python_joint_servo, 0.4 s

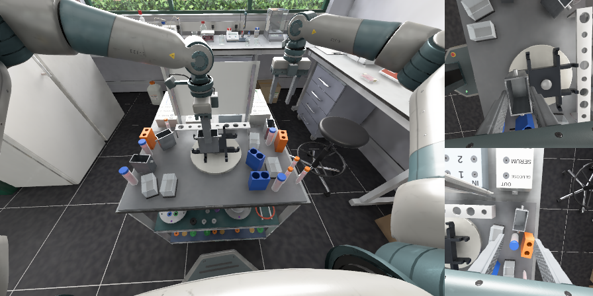R joints 108 42 -104 77 -76 92 -135, 694 -347 245, -1 0 -100, -20 -98 0, 63. L joints 116 14 -109 103 -67 72 -13, 539 -16 222, 0 -3 -100, 100 -8 0, 44. Torso joints 727. Base. Camera 135 -13 600, 66 -9 -75, -14 -99 0
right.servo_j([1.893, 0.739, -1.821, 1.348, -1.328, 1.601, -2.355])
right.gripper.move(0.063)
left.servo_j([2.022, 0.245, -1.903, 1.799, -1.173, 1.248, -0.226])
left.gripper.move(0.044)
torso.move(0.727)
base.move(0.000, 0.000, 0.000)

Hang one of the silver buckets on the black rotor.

right.servo_j([1.771, 0.724, -1.859, 1.304, -1.386, 1.462, -2.365])
left.servo_j([1.976, 0.193, -1.916, 1.808, -1.221, 1.199, -0.175])
left.gripper.move(0.033)
